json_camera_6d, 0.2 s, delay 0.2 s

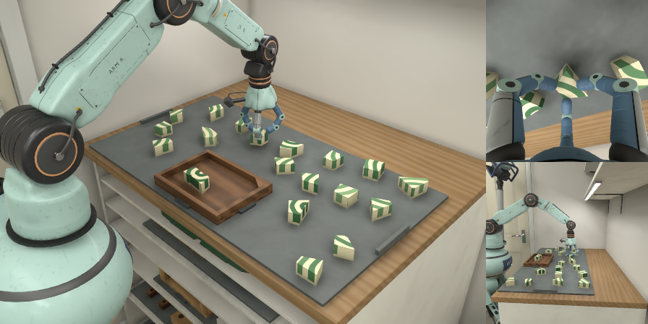R 50 -79 1409, 3 85 52, 19 -52 83, 33, tips 0 -25 133, 21 12 133, -21 12 133. Base. Camera 1592, -3 -85 -52
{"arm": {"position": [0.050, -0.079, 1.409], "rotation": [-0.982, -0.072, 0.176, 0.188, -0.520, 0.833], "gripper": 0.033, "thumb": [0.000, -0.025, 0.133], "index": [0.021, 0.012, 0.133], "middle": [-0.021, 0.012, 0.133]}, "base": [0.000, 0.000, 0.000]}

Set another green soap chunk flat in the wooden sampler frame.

{"arm": {"position": [0.036, -0.109, 1.371], "rotation": [-0.995, -0.023, 0.098, 0.095, -0.526, 0.845], "gripper": 0.017, "thumb": [0.000, -0.019, 0.129], "index": [0.010, 0.006, 0.126], "middle": [-0.010, 0.006, 0.126]}, "base": [0.000, 0.000, 0.000]}
